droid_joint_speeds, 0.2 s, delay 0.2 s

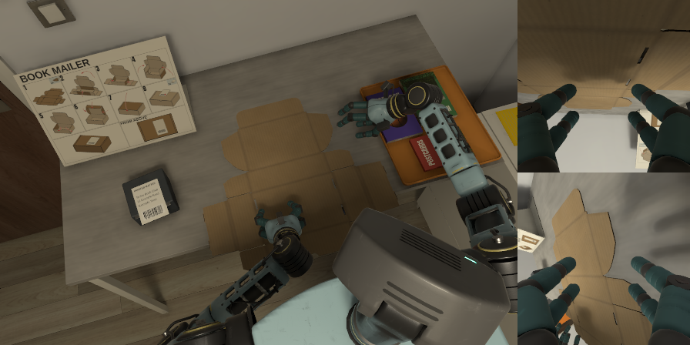R joints 30 29 -15 71 72 -74 112, 593 -220 959, 31 64 -70, -25 -66 -71, 62, tips 19 -39 131, 19 39 131, -19 39 131, -19 -39 131. L joints 9 26 -62 127 -20 -86 -25, 394 52 949, 70 -3 -71, 1 100 -3, 62, tips 19 39 132, 19 -39 131, -19 -39 131, -19 39 131. Torso joints 813. Base. Camera 22 112 1977, 44 -4 -90, -26 -96 -9

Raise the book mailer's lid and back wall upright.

[-0.21, -0.39, 0.40, -0.35, 0.45, 0.47, -0.65, 0.45, 0.000, 0.000, 0.000, 0.000, 0.000, 0.000, 0.000, 0.000, 0.000, 0.000, 0.000, 0.000, -0.07, 0.01, -0.07, -0.33, -0.12, 0.28, 0.23, 0.44, 0.000, 0.000, 0.000, 0.000, 0.000, 0.000, 0.000, 0.000, 0.000, 0.000, 0.000, 0.000, 0.000, 0.000, 0.000, 0.00]
